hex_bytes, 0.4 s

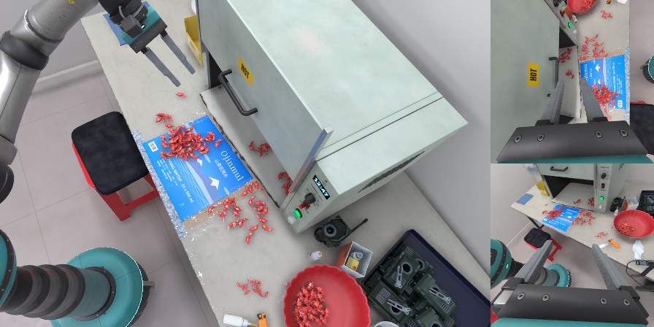R -159 537 -170, 22 60 77, 84 29 -46, 80. L -106 530 455, 55 80 -21, -75 38 -54, 32. Camera 1699, 6 91 42, 100 -6 0

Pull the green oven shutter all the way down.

80080080080080080000077B5CDA5C75D5378F89AD
